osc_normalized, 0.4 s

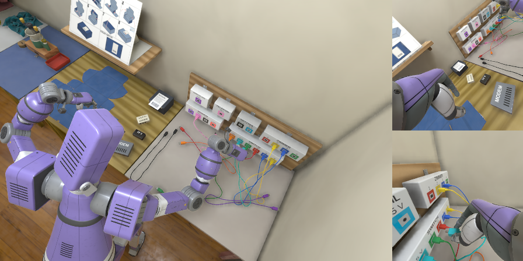R 542 -588 170, 56 -26 -79, -39 -92 3, 3, tips 14 33 125, 17 59 127, 7 45 63, -10 43 56. L 458 219 263, 0 -1 -100, -82 57 0, 15, tips 15 -25 124, 15 -68 125, 6 -43 75, -10 -40 67. Base. Camera -61 -382 1251, 51 5 -86, 27 -96 10

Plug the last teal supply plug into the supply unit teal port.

[0.246, 0.071, 0.342, -0.034, 0.003, 0.011, 1.00, 0.004, -0.007, 0.003, -0.004, 0.005, 0.004, 0.000, 0.000, 0.000, 0.000, 0.000, 0.000, 0.000, 0.000, 0.000, 0.000, 0.000, 0.000, 0.67, 0.000, 0.000, 0.000, 0.000, 0.000, 0.000, 0.000, 0.000, 0.000, 0.000, 0.000, 0.000, 0.000, 0.000, 0.000]
